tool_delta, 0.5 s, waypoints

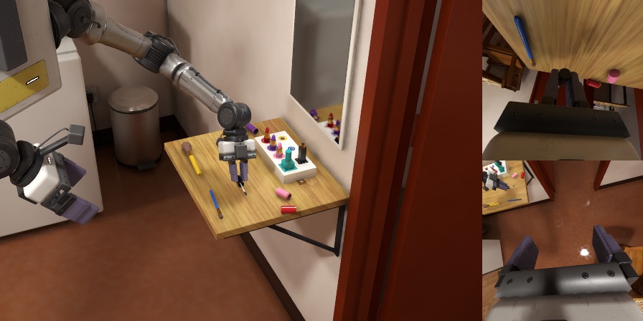R -270 697 866, 62 74 28, 38 4 -93, 94. L 2 1110 1460, 8 86 -50, 96 8 28, 17. Base. Camera 2016, 0 58 81, 100 -1 0

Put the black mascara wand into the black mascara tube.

R500500500 L476546421495481400497 B500500500
